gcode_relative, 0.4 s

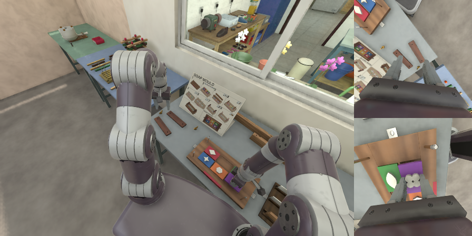R 321 -149 53, 0 0 -100, -96 29 0, 36. L 424 349 289, 0 -2 -100, -36 93 -2, 54. Base. Camera 9 37 835, 55 29 -78, 47 -88 0

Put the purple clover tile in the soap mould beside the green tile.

T1 G91 G1 X-0.2 Y0.4 Z0.1 A0.0 B0.0 C0.0 S25.6
T2 G91 G1 X2.5 Y25.6 Z10.2 A0.2 B-0.4 C-2.8 S53.5
